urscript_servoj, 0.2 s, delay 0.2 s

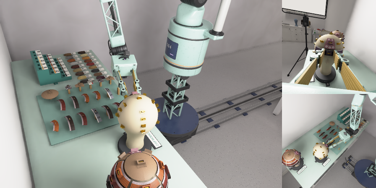R joints -8 67 128 -65 -85 -14, 649 396 214, 25 95 -20, 97 -25 0, 38. Torso joints 227. Camera 1040 1067 788, -44 -68 -59, -87 49 8
servoj([-0.1406, 1.1723, 2.2258, -1.1381, -1.4758, -0.2388])
rq_move(200)
set_torso([0.227])

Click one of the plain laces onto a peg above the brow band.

servoj([-0.1024, 1.1384, 2.2908, -1.1069, -1.4221, -0.2278])
